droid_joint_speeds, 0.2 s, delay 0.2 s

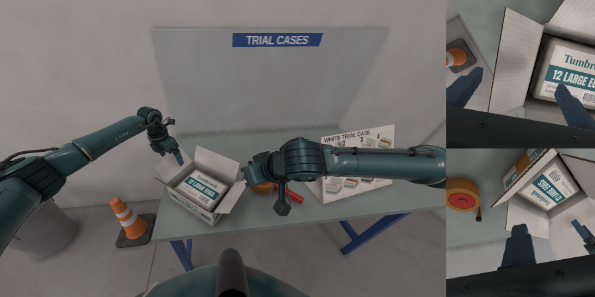R joints 87 43 -90 132 54 -70 70, 423 -61 265, 52 32 -79, -44 90 8, 0. L joints 72 38 -70 72 -105 85 1, 588 247 180, 12 -10 -99, -51 -86 2, 104. Torso joints 448. Base. Camera 116 4 609, 79 3 -62, 4 -100 0

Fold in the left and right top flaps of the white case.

[-0.35, 0.32, -0.22, -0.06, -0.34, 0.80, -0.78, 1.00, 0.00, 0.00, 0.00, 0.00, 0.00, 0.00, 0.00, 0.06, 0.000, 0.000, 0.000, 0.00]
